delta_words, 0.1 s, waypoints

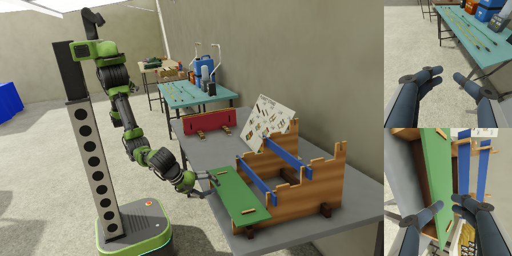R 17 571 878, 89 39 21, 38 -92 11, 13, tips 0 -16 145, 12 14 147, -12 14 146. L -532 419 2190, 16 57 81, 98 0 -19, 19, tips 0 18 146, 12 -18 146, -12 -17 147. Base. Camera 692, -4 35 94, 99 12 0

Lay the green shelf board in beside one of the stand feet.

R right 61 up 1 away 14 tipnear 3 tipleft 14 close 1t500500501i500500500m500500500 L right 0 close 1t500500500i500500500m500500500 B500500500
